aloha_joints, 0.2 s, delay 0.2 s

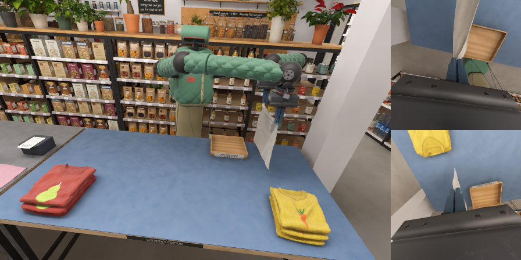R joints 106 -5 -100 49 -70 89 -110, 935 231 362, 2 5 -100, -29 -95 -5, 2. L joints 115 58 -102 116 103 -95 39, 681 306 361, 2 5 -100, -29 -96 -5, 2. Torso joints 662. Base. Camera 1597 -281 711, -85 18 -49, 18 98 5
[2.010, 1.020, -1.775, 2.017, 1.798, -1.658, 0.685, 0.02, 1.846, -0.087, -1.745, 0.849, -1.226, 1.551, -1.925, 0.01, 0.662, 0.000, 0.000, 0.000]

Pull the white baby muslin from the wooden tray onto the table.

[2.018, 1.014, -1.766, 2.010, 1.810, -1.670, 0.687, 0.00, 1.863, -0.088, -1.759, 0.844, -1.204, 1.553, -1.932, 0.00, 0.662, 0.000, 0.000, 0.000]
